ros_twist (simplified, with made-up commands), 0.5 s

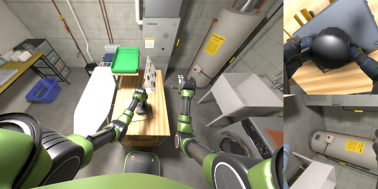R 705 -260 337, 88 -5 -48, 48 4 87, 126, tips 0 -75 146, 12 74 147, -12 74 147. L 601 49 113, -16 6 -98, 87 -46 -18, 50, tips 0 34 145, 12 -33 146, -12 -33 146. Base. Camera 108 7 973, 58 6 -81, 11 -99 0

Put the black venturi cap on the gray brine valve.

right_twist: {linear: {x: 0.000, y: 0.000, z: 0.000}, angular: {x: 0.00, y: 0.00, z: 0.00}}
right_gripper: {position: 0.126}
right_thumb: {thumb_x: 0.000, thumb_y: 0.000, thumb_z: 0.000}
right_index: {index_x: 0.000, index_y: 0.000, index_z: 0.000}
right_middle: {middle_x: 0.000, middle_y: 0.000, middle_z: 0.000}
left_twist: {linear: {x: 0.001, y: 0.001, z: -0.008}, angular: {x: 0.00, y: 0.00, z: 0.00}}
left_gripper: {position: 0.035}
left_thumb: {thumb_x: 0.000, thumb_y: 0.001, thumb_z: 0.002}
left_index: {index_x: 0.000, index_y: 0.000, index_z: 0.000}
left_middle: {middle_x: 0.000, middle_y: 0.002, middle_z: -0.002}
cmd_vel: {linear: {x: 0.000, y: 0.000}, angular: {z: 0.000}}
